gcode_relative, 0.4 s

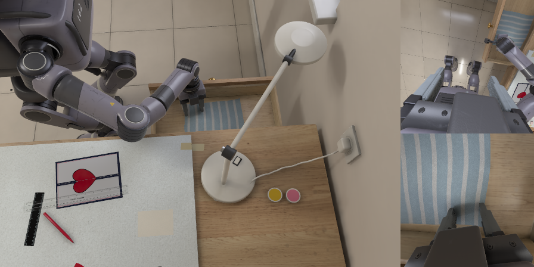R 473 -225 17, 5 -23 -97, -97 -23 1, 50. L 403 -7 464, 0 0 -100, 0 -100 0, 94. Camera 473 -807 1186, 2 38 -92, 100 -6 -1

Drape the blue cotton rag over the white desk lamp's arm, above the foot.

T1 G91 G1 X-0.6 Y0.8 Z-1.5 A0.0 B-0.2 C0.0 S40.3
